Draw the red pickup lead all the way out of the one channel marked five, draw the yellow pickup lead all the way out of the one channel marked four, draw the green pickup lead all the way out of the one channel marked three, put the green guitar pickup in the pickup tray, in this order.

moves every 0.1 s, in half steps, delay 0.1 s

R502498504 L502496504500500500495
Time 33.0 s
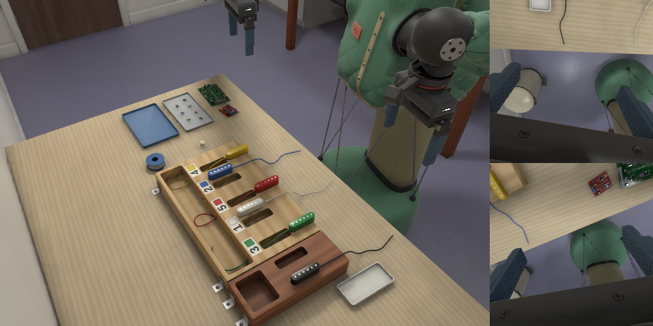C543 R492637509500600500464500593110e466601632 L573634403500600500464500593110e697598422

L489504508
L471518518500498500486
L451534526500496500500
L436544532500494500500e437512463
R501496502 L427550537500494500490e427510462
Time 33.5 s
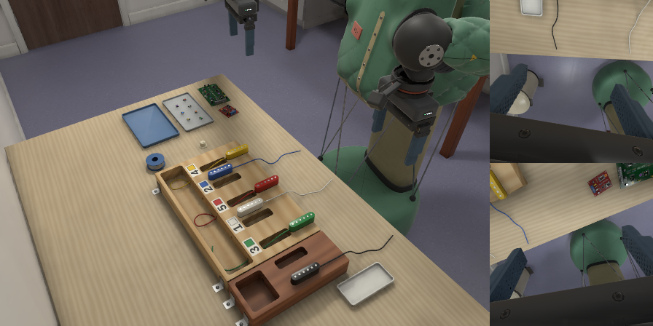C543 R492637509500600500464500593110e465601632 L563641407501600500461500592096e688598418

L427550537498494501500e426474481
L427548537499494503491e423446496
L422550542499492503500e412430504
L418554542501492502490e401440501
L414558544501492502500e390450498
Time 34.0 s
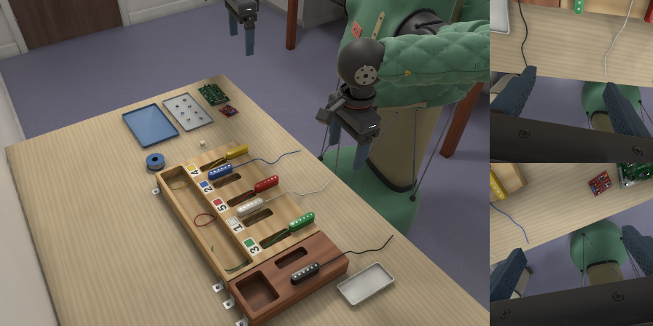C543 R492636510500600500464500593110e466600632 L543655416501600500456500590067e669586417

L414560542501494502491
L414560542499494503500
L412560543499492503491
L413558545499492503500
L413556545499492503495
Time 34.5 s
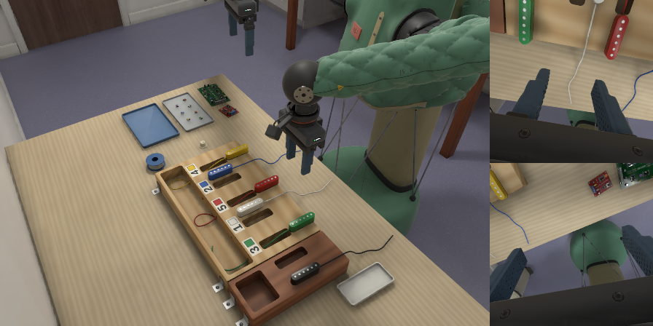C543 R492637509500600500464500593110e466600631 L520671427501600500450501587049e641577418

L425548538501494502500
L444536528501496502500
L472518515
L490504507
hold
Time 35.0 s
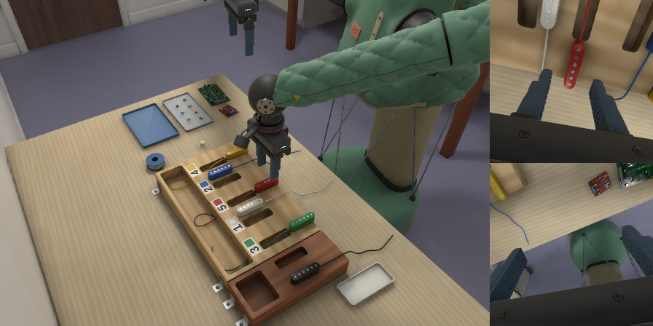C543 R492637509500600500464500593110e466600631 L508680432500600500447500585044e624575419

L501494502
hold
hold
L501496502
L502492504
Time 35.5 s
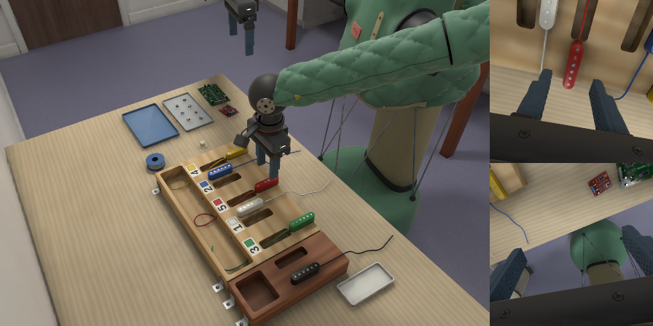C543 R492637509500600500464500593110e466600631 L508680432500600500447500585044e624575419

hold
hold
hold
L504512503
L504528503500500500497
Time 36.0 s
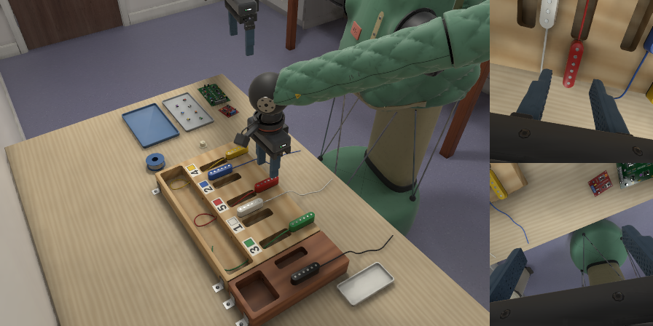C543 R492637509500600500464500593110e466600631 L508680432500600500447500585044e624575419

L502544504
L502550504
L502546504498500501495
L502534504
L502518504
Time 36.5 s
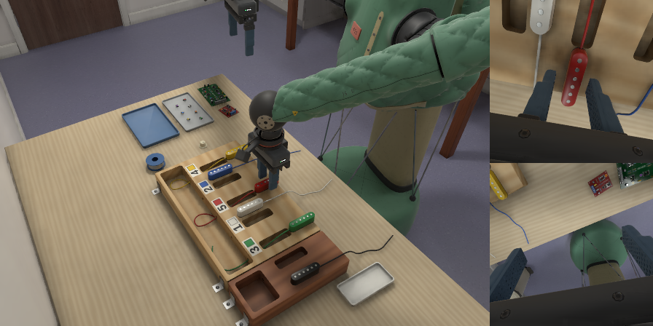C543 R492637509500600500464500593110e466600631 L508691433500600500447500585036e621578418

L504504503500500500500
hold
L502496504500500500464
hold
hold
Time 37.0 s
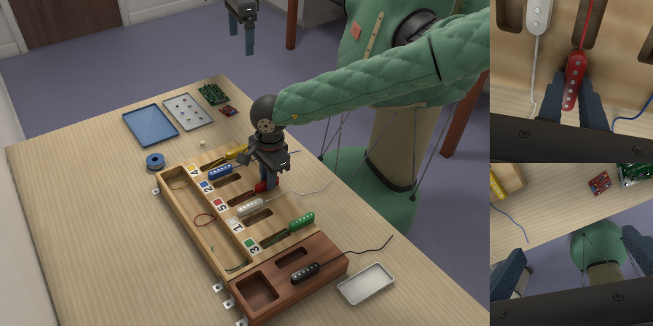C543 R492637509500600500464500593110e466600631 L508693433500600500447500585017e620578417

hold
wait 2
L511476508
L525454516
L548434531e546480509
L566424542e560476511
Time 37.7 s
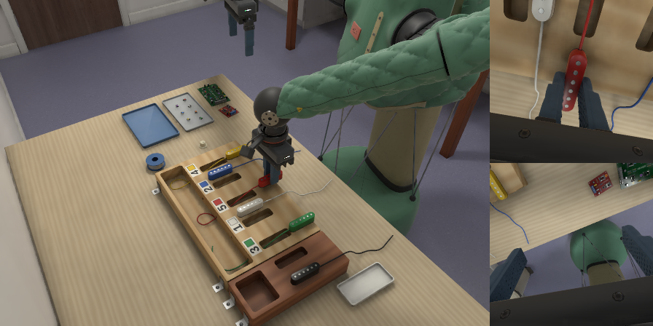C543 R492637509500600500464500593110e466600631 L513686436500600500447500585016e627576418

L568414545e566478512
L558404541
L537398530
L518386520
L497382511
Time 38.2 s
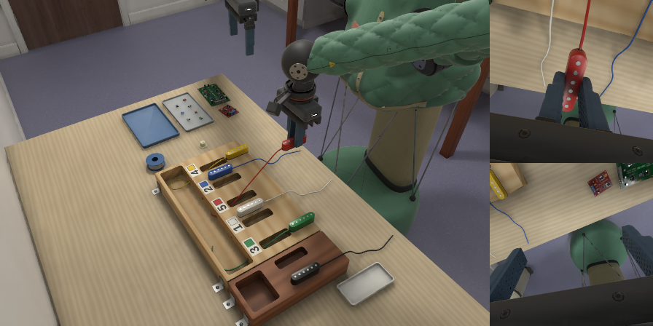C543 R492637509500600500464500593110e466600631 L525661444500600500447500585016e645569423

L484388504
L482406501
L487432500
L494464501
L498484501
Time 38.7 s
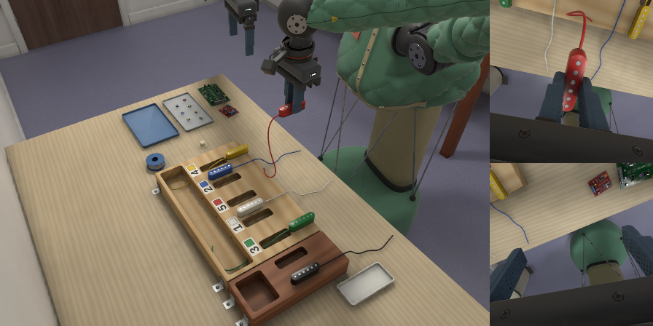C543 R492637509500600500464500593110e466600631 L522642444500600500447500585016e646564427

hold
L502496504
hold
hold
hold
